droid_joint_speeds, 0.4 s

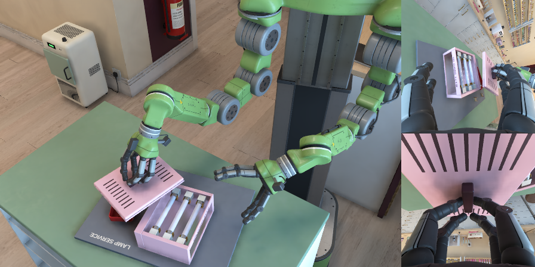R joints 25 4 67 62 132 126 49, 585 -450 186, 44 -26 -86, 51 86 0, 11, tips 18 -13 145, 18 14 146, -18 10 147, -18 -10 147. L joints -23 -19 81 54 54 -70 134, 581 -148 202, 51 -75 -42, -21 -58 78, 126, tips 18 74 147, 18 -74 147, -18 -74 147, -18 74 147. Torso joints 688. Base. Camera 1236 15 1077, -68 -26 -69, -31 95 -4

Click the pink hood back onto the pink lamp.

[-0.30, -0.09, 0.07, 0.04, 0.20, 0.01, -0.30, 1.00, 0.000, 0.000, 0.000, 0.000, 0.000, 0.000, 0.000, 0.000, 0.000, 0.000, 0.000, 0.000, 0.00, 0.01, -0.02, 0.02, 0.00, -0.02, 0.02, 0.00, 0.000, 0.000, 0.000, 0.000, 0.000, 0.000, 0.000, 0.000, 0.000, 0.000, 0.000, 0.000, -0.003, 0.000, 0.000, 0.000]
